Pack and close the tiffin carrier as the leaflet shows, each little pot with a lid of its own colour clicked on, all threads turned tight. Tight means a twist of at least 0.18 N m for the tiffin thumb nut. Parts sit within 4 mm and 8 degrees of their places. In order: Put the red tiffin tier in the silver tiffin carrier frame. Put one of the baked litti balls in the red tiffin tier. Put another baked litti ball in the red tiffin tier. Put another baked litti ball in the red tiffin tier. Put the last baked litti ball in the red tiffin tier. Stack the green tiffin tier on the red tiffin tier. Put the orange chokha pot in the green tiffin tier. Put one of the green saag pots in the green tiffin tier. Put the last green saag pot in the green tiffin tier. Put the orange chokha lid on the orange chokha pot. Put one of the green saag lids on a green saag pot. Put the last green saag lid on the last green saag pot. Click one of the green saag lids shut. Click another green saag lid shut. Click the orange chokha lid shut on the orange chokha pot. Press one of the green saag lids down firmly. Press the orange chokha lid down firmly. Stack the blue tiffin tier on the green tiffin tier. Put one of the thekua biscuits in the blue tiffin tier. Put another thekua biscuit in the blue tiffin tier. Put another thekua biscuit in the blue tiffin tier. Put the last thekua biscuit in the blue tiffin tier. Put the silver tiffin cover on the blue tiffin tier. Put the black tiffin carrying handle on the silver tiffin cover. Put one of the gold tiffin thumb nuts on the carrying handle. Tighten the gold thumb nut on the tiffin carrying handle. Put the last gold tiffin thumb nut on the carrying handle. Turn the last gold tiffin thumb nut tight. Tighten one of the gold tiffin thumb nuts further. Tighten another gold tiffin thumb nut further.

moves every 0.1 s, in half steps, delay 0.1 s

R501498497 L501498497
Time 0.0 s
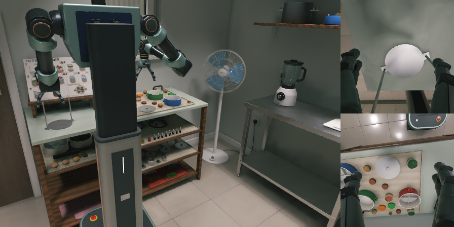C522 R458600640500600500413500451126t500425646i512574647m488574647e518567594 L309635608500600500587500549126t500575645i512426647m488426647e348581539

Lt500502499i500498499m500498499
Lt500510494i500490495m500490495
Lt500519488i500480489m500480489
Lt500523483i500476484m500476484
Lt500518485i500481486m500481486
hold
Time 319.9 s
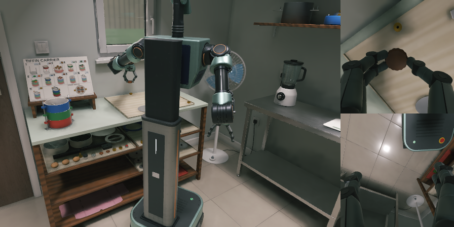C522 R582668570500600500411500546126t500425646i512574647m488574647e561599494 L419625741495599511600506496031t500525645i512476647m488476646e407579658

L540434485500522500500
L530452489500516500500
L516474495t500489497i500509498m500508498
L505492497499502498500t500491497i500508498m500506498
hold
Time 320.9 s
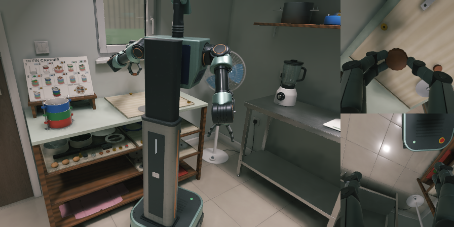C522 R582669570500600500411500546126t500425646i512574647m488574647e561599494 L427611737497599511598505479032t500525645i512476647m488476646e406576658

B461504540
B452505549
B443505558
B439505563
B437504565
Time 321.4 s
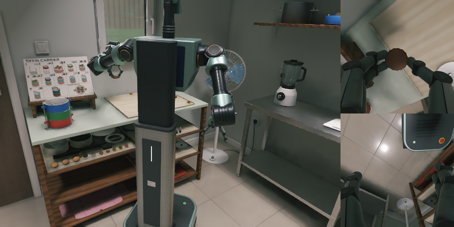C522 R568668563500600500405500531126t500425646i512574647m488574647e560598484 L389611703496599510600505495032t500525645i512476647m488476646e380576621

B435504566
B437504564
B440505562
B448504555
B454504549
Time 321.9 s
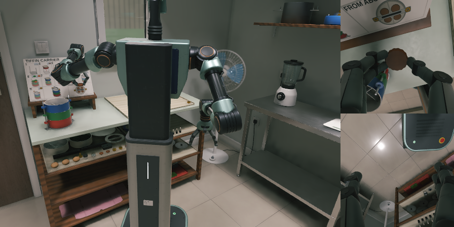C522 R550668547500600500400500507126t500425646i512574647m488574647e562599470 L343610640493599510598505519032t500525645i512476647m488476646e354576560

B464504538
B475503526
B486501515
hold
hold
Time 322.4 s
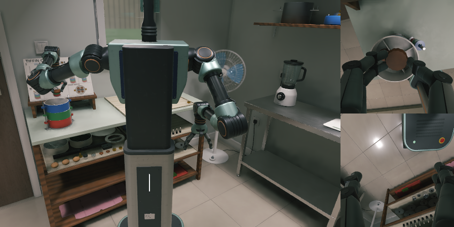C522 R543668538500600500400500494126t500425646i512574647m488574647e564599463 L325610603492599509595505532032t500525645i512476647m488476646e347576525

L501500506498500501500
hold
hold
hold
L502496496
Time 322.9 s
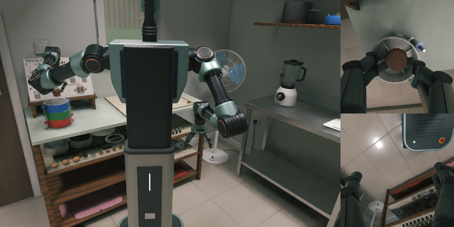C522 R543668539500600500400500494126t500425646i512574647m488574647e564599463 L325610604492599508595505532032t500525645i512476647m488476646e347577526

hold
hold
L500512500497500499500
L497524502495502499500
L497532502495502499500
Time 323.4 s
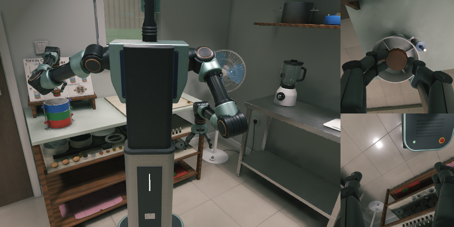C522 R543668539500600500400500494126t500425646i512574647m488574647e564599463 L324612604492599507595505532032t500525645i512476647m488476646e347577526

L500534500
L502534499
L502532499
L502534499
L502536499
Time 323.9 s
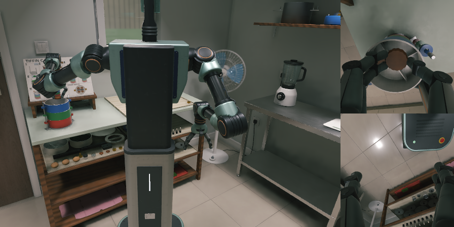C522 R543668539500600500400500494126t500425646i512574647m488574647e564599463 L324621605493600505595505531032t500525645i512476647m488476646e350582528

L503536501
L502530499
L502516499
hold
hold
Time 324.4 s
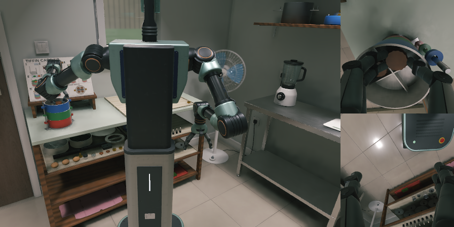C522 R543668539500600500400500494126t500425646i512574647m488574647e564599463 L324630605493600505595505531032t500525645i512476647m488476646e352585528

Lt500493498i500506498m500505499
Lt500498500i500502500m500502500
Lt500501500i500499500m500499500
Lt500502500i500498500m500498500
Lt500502500i500497500m500497500
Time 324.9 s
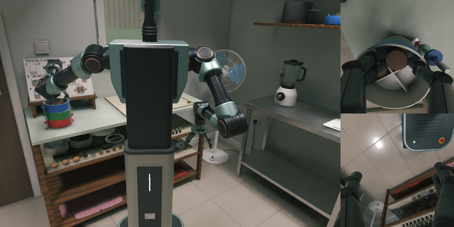C522 R543668539500600500400500494126t500425646i512574647m488574647e564599463 L324630605493600505595505531035t500527646i512474647m488475646e352586528

hold
Lt500502500m500499500
hold
L502494499
L502476499
L502454499
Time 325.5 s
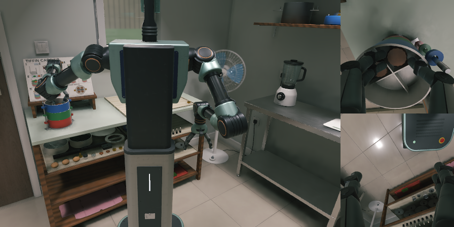C522 R543668539500600500400500494126t500425646i512574647m488574647e564599463 L324630605493600505595505531038t500528645i512473647m488473646e352585528

L502430499i500499500m500499500
L502416499500502500500
L504428507497510499500
L506452517497520499500
L510480536496536498500
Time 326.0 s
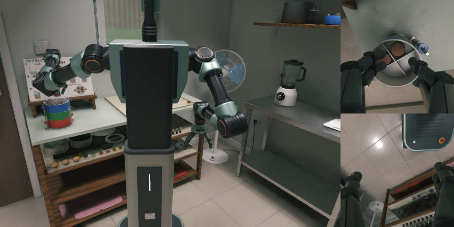C522 R543668539500600500400500494126t500425646i512574647m488574647e564599463 L324612606493600504596505526040t500529645i512472647m488473646e351580534

L511502549493550497500
L513514560493558497500
L513524560495560499500
L514548554496556498500
L511568545496548498500
